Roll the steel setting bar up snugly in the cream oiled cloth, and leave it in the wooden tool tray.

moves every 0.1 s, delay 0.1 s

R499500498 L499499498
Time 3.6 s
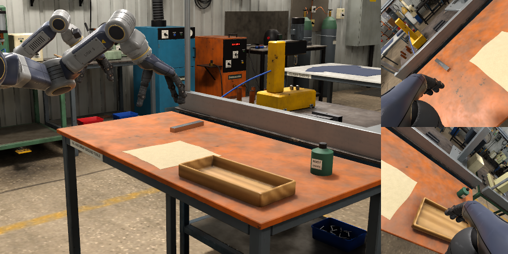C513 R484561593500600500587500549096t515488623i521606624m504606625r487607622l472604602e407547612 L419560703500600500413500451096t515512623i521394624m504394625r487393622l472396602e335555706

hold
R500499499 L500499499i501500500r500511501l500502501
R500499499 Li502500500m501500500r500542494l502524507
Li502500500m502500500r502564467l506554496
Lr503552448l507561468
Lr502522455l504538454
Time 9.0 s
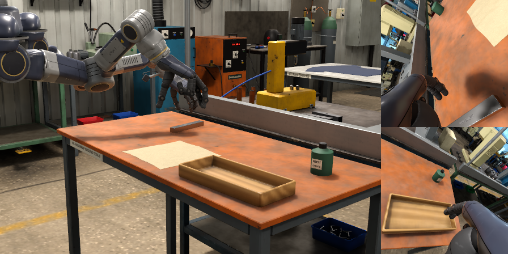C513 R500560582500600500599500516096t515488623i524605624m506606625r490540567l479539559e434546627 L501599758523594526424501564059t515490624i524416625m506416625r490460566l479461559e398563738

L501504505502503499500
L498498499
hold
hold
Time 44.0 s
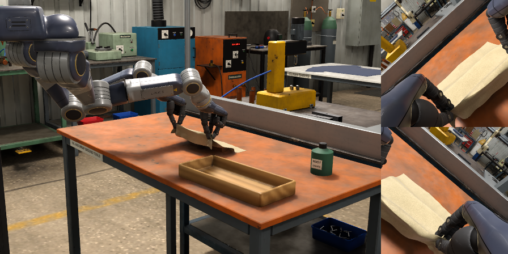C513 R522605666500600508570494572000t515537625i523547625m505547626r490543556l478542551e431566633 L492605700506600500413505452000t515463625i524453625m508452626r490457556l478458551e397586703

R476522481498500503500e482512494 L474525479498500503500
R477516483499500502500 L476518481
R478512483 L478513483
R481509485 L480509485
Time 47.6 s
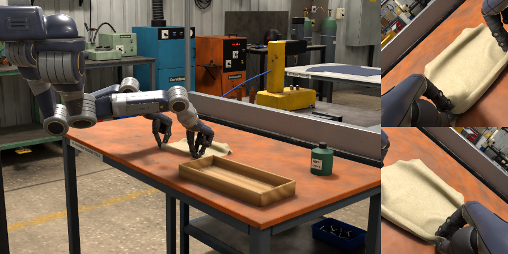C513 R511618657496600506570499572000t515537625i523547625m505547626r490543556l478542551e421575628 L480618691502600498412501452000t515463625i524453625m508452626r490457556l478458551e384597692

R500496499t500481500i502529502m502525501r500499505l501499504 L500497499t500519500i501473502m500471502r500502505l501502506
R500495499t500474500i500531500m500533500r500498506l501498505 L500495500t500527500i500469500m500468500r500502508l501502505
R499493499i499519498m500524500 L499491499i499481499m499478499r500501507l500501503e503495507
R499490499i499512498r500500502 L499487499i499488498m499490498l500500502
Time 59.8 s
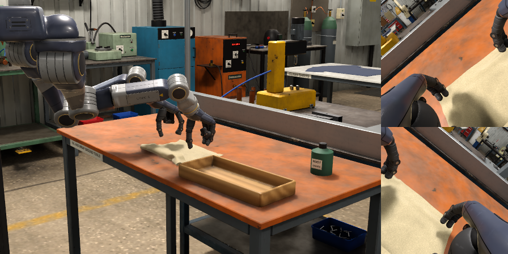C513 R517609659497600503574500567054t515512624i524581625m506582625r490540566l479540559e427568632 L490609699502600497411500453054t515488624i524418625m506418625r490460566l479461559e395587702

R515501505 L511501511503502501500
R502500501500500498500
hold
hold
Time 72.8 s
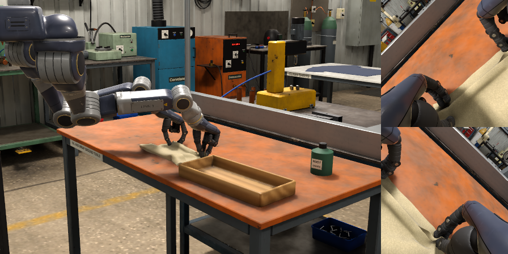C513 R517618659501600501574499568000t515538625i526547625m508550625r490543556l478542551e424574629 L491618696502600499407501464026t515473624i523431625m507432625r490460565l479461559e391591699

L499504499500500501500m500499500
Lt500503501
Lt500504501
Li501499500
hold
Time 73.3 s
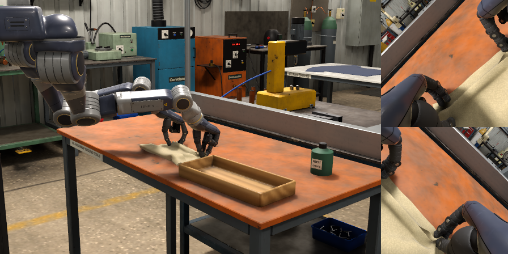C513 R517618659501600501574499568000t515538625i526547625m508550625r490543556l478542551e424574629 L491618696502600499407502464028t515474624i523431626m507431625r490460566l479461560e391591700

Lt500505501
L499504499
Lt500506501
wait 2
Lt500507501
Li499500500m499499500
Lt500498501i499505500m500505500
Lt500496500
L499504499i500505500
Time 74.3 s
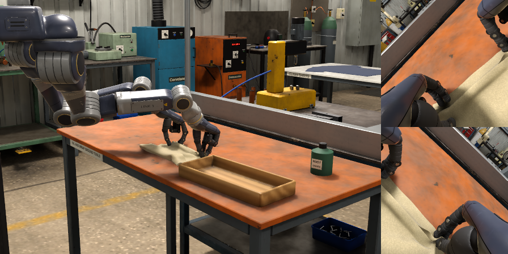C513 R517618659501600501574499568000t515538625i526547625m508550625r490543556l478542551e424574629 L491618696502600499407501464024t515473625i523434626m506434625r490460566l479461560e392590700

Lt500494500i500506500m500505500
Lm500505500
Li500506500m500505500
Lt500492499i500506500m500505500
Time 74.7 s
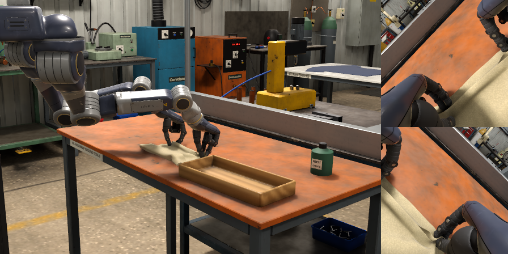C513 R517618659501600501574499568000t515538625i526547625m508550625r490543556l478542551e424574629 L491618696501600499407501464017t515472625i523439626m506439625r490460566l479461560e392590700

Lt500492499i500506500m500505500
Lt500492499i500506500m500505500
Lt500493500i500506500m500505500
Lt500493499i500506499m500505500
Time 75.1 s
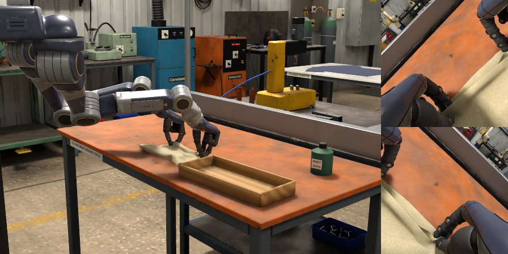C513 R517618659501600501574499568000t515538625i526547625m508550625r490543556l478542551e424574629 L491618696501600499407501464007t515467625i524446626m507445625r490460566l479461560e392590700

Lt500492499i500507498m500506500
Lt500490499m500506500
hold
Li499500500m500502499
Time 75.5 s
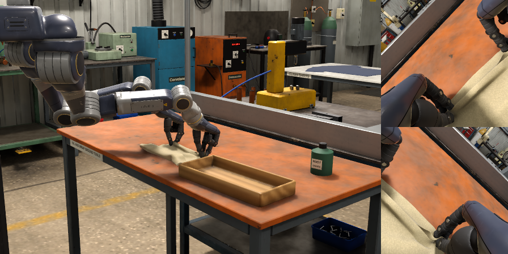C513 R517618659501600501574499568000t515538625i526547625m508550625r490543556l478542551e424574629 L491618696502600499407501464000t515465626i524452625m507451626r490460566l479461560e392590700

Lt501484495i498504499m499506497r500500499l500500499
Lt502475491i497508497m498510495r500500497l500500497
Lt503470487i496512495m498513492l501500497
Lr500500497
Lm500512493r500500497l501499498
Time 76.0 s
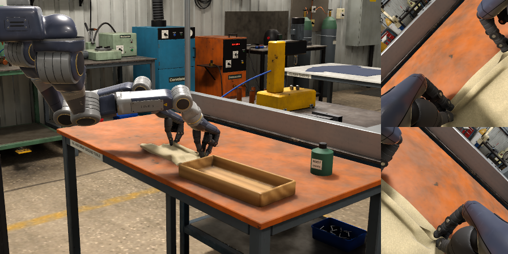C513 R517618659501600501574499568000t515538625i526547625m508550625r490543556l478542551e424574629 L491618696502600499407501464000t514463626i523453625m505452626r490460563l479461557e392590700

Lt504471488l501500498
Lr500500497l500500498
Lr500500497l500500498
Ll500500498
Lr500499497l500499498
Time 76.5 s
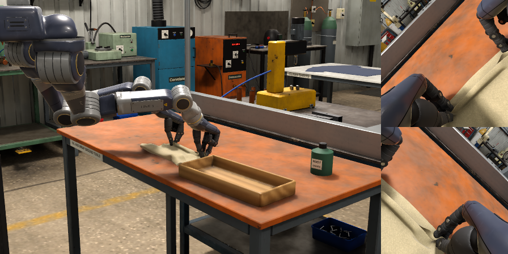C513 R517618659501600501574499568000t515538625i526547625m508550625r490543556l478542551e424574629 L491618696502600499407501464000t514463626i522453625m505452625r490460559l479460554e392590700

Ll500499498
L500504501
Lr500499499l500499499
Ll500499499
Lr499498499
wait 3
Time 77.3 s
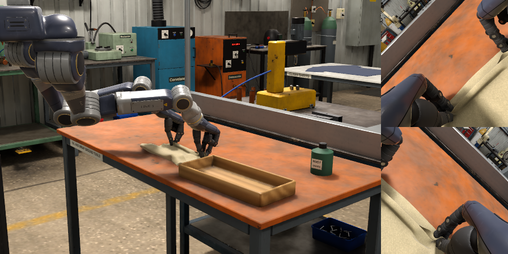C513 R517618659501600501574499568000t515538625i526547625m508550625r490543556l478542551e424574629 L491618696502600499407501464000t514463626i522453625m505452625r490457556l478458551e392590700

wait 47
R494491496t502522491 L495491496t504473489i498509496m500511494
R488478492t502521492i495491496m497489495 L489478491t503475491m500510495
R484471488t502520493i495492497m497490495 L483471485t503476491i499508497
R479471483501499499500t502519493e484495502 L477472481501499499500t503477491m501509495
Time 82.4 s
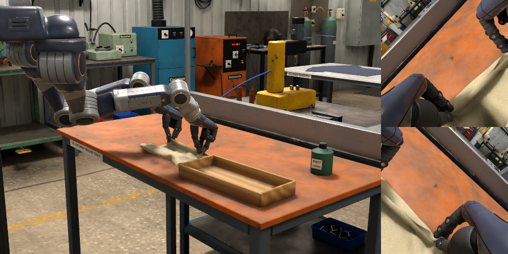C513 R514613657500600500574500568000t515538625i526547625m508550626r490543556l478542551e422573629 L488612694501600499407501464000t513463626i523454624m504453626r490457556l478458551e392590700

R474477479501498498500e479499498 L472478477501499498500t504478492i498506497
R471485477502498498500t502518494e475506492 L470485475502499498500i498505498
R469496475502498497500m498491496e472513485 L469496475502498498500m500509495
R469505475502498497500i497493497e470517479 L469506475503498497500t503479493i498505498
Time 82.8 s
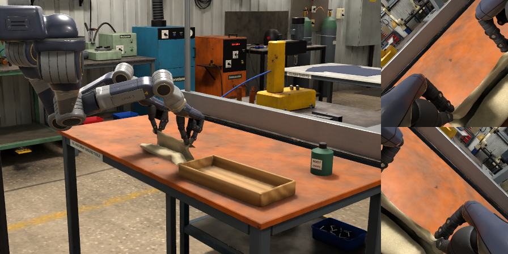C513 R503604649504600503572495569000t514537625i524547625m507550626r490543556l478542551e412574628 L476604684505600501408505462000t514463626i524454624m506452626r490457556l478458551e387593698

R473513478502498497500e472518476 L471513477503498497500
R477517481502498497500 L475517480502498498500
R483517485502499498500 L482518485502498498500e470515459
R489516490501499499500t503518494 L487516489502499498500e474508468
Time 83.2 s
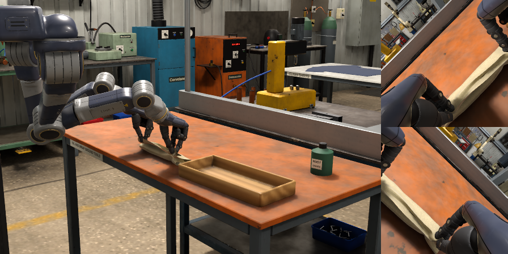C513 R491610640509599507569489571000t513537625i523547625m506550626r490543556l478542551e399581617 L464610675509599505409511459000t514463626i524454624m505452626r490457556l478458551e373602682

R492516493501499499500 L491514492e480502486
R494515494501499499500 L494515494501499499500e485497507
R496511496 L495513496e489496514
Le495498507
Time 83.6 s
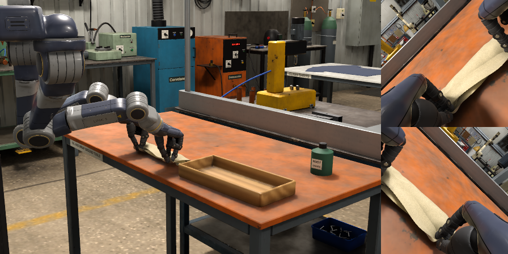C513 R489616637510599508568487572000t513537625i523547624m506549626r490543556l478542551e393585610 L461616672512599507410514458000t514463626i523454624m505452626r490457556l478458551e364604676

Lm500508496
hold
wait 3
R498499500 Lt503480493
hold
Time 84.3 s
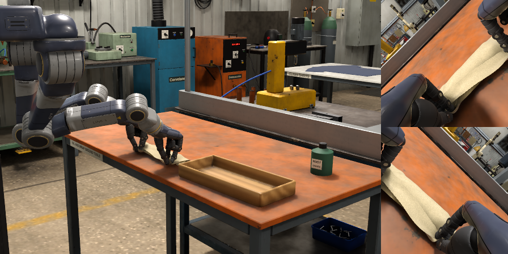C513 R488617637510599508568487572000t513537625i523547624m506549626r490543556l478542551e393585609 L461617672512599507410514458000t513463626i523454624m504452626r490457556l478458551e363603678

hold
hold
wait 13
R498499499t503517494m499492496 L498501499500500500500i498505498m501508496
R497499498t502508497i501503501m500502498r500499502l500499501 L497500498t502491497i500496501m502498499r500501502l500501501
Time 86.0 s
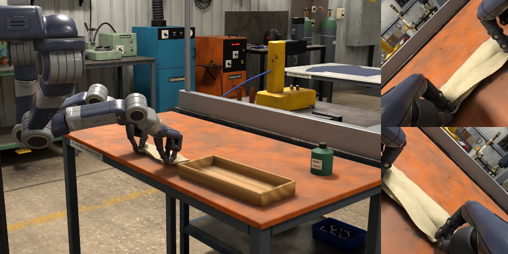C513 R488617637510599508568487572000t513537625i523547624m506549626r490543556l478542551e392585609 L461617672512599507410514458000t513463626i523454624m504452626r490457556l478458551e363603678

R497499497t502489499i503521503m500519500r500499503l501498503 L497499498t502511499i503479503m502484500r500502506l501501502
R497499497t502476500i503529502m500531501r500498508l501498507 L497499498t501524499i501470502m501468500l501502507
R497497497t501473500i501529499m500525500r500499505l500499504 L497498497t500528499i500470499m500470500r500501508l501501505
R497496498i499515499m500516499 L497497497t500518499i499482498m500473498l500501503
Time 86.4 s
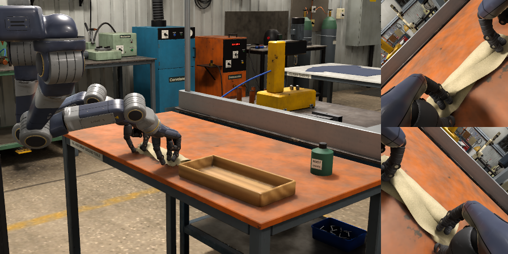C513 R487616637510599508568487572032t515523625i526568627m507572627r490541561l479540556e391585608 L460617672512599507410514458030t515477625i525431627m507431626r490459561l479460555e362603679

R497494498i498510499r500500502l500500502 L498494498i499491498m499484497r500501503l500500502
R497491498t500498500i498506499m500504500 L498492498t500502500m500488498r500500501
R497488497i499504499 L497489497m500495500
R497486497r500500502l500500501 L497487497m500505502l500500501
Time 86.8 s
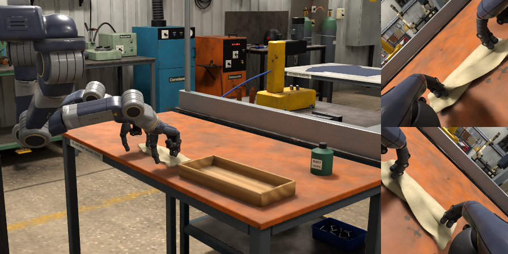C513 R486613636510599508568487572056t515511624i523582625m507582625r490541564l478540558e391584609 L459614671512599507410514458060t515489624i524418625m506410623r490460566l478460558e363603678

R498486500 L498486498m500508502e506506480
R500488502501500501500r500499501 L500487500e507506477
R503493506501500503500r500499501l501499501 L504492502498499500500e510504485
R506497510501501505500 L507497505496497501500m500501500e512501500
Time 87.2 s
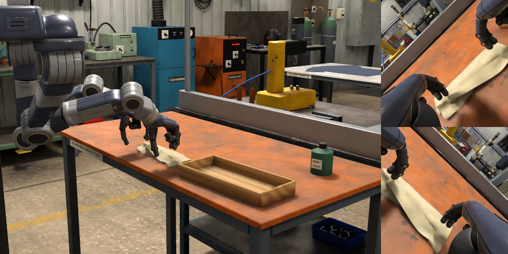C513 R486608637508599509569488572056t515511624i523583625m507582625r490540566l478539559e393583612 L459608671512599506411513457057t515489624i524417625m506417625r490460566l478460559e366605670

R508498512502502506500 L509498506494496501500m500501500l501501501e514498515
R509498515502502507500 L513497510493494500500e518494529
R511498519502502508500 L517497513491493500500e521491534
R513498521502502509500 L520497514490493500500e522490531
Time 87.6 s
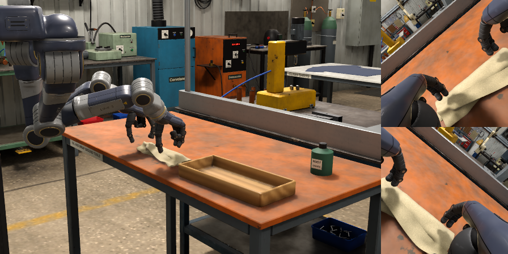C513 R489607643499599511571493570056t515511624i523583625m507582625r490540566l479539560e398580618 L464608674511599498414508450057t515489624i524417625m506418625r490460566l479461560e372604676

R513498520502502509500 L520497514490493500500
R508498513502501506500 L513498509494495500500
hold
hold
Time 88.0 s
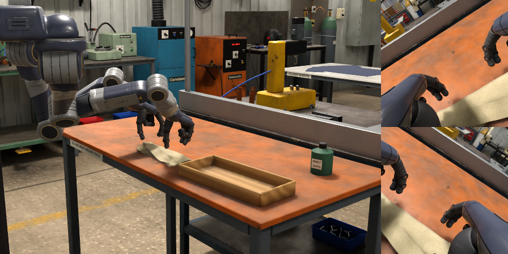C513 R494607651488598513573499568056t515511624i523583625m507582625r490540566l479539560e407574626 L471607679511599487418501442057t515489624i524417625m506418625r490460566l479461560e380600687

hold
hold
hold
R501500499
